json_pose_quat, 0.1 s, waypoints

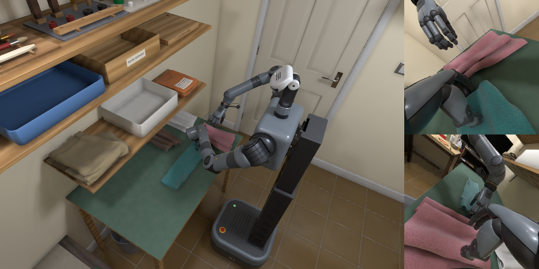R 460 -304 105, 2 5 -100, 27 96 5, 50, tips 17 13 124, 27 80 125, 6 80 125, -16 80 121. L 509 -114 18, 0 6 -100, -2 100 6, 52, tips 17 -11 124, 27 -81 125, 6 -78 124, -15 -78 121. Base. Camera -8 998 1365, 29 -64 -71, -88 -47 7
{"right": {"position": [0.460, -0.304, 0.105], "rotation": [0.006, 0.137, 0.990, 0.024], "gripper": 0.050, "thumb": [0.017, 0.013, 0.124], "index": [0.027, 0.080, 0.125], "middle": [0.006, 0.080, 0.125], "ring": [-0.016, 0.080, 0.121]}, "left": {"position": [0.509, -0.114, 0.018], "rotation": [0.001, 0.010, -0.999, -0.032], "gripper": 0.052, "thumb": [0.017, -0.011, 0.124], "index": [0.027, -0.081, 0.125], "middle": [0.006, -0.078, 0.124], "ring": [-0.015, -0.078, 0.121]}, "base": [0.000, 0.000, 0.000]}

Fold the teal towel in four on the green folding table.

{"right": {"position": [0.460, -0.304, 0.106], "rotation": [0.005, 0.141, 0.990, 0.024], "index": [0.026, 0.080, 0.125], "ring": [-0.015, 0.080, 0.121]}, "left": {"position": [0.509, -0.112, 0.015], "rotation": [0.005, 0.018, -0.999, -0.034], "gripper": 0.034, "thumb": [0.017, -0.014, 0.124], "index": [0.027, -0.076, 0.124], "middle": [0.006, -0.073, 0.124], "ring": [-0.015, -0.072, 0.121]}}
